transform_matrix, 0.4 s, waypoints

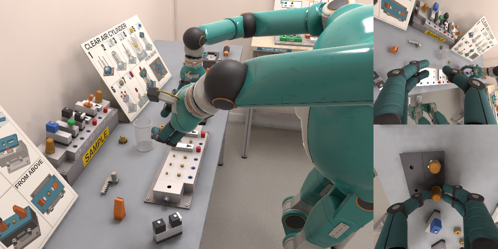R 495 -97 892, 2 -1 -100, 100 0 2, 26, tips 0 -22 146, 12 21 147, -12 21 147. L 463 362 1087, 59 -49 -65, -2 -81 59, 26, tips 0 22 145, 12 -21 146, -12 -20 146. Base. Camera 293 911 1438, 18 -83 -53, -98 -21 0
right matrix: 0.003 1.000 0.023 0.495 1.000 -0.003 -0.005 -0.097 -0.005 0.023 -1.000 0.892; gripper: 0.026; thumb: 0.000 -0.022 0.146; index: 0.012 0.021 0.147; middle: -0.012 0.021 0.147
left matrix: 0.810 -0.020 0.586 0.463 0.334 -0.805 -0.490 0.362 0.482 0.593 -0.645 1.087; gripper: 0.026; thumb: 0.000 0.022 0.145; index: 0.012 -0.021 0.146; middle: -0.012 -0.020 0.146
base: 0.000 0.000 0.000

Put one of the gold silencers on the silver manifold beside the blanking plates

right matrix: 0.003 1.000 0.023 0.495 1.000 -0.003 -0.005 -0.096 -0.005 0.023 -1.000 0.891; gripper: 0.008; thumb: 0.000 -0.013 0.146; index: 0.012 0.012 0.147; middle: -0.012 0.012 0.147
left matrix: 0.810 -0.020 0.586 0.463 0.334 -0.805 -0.490 0.361 0.482 0.593 -0.645 1.087; index: 0.012 -0.020 0.146; middle: -0.012 -0.021 0.146
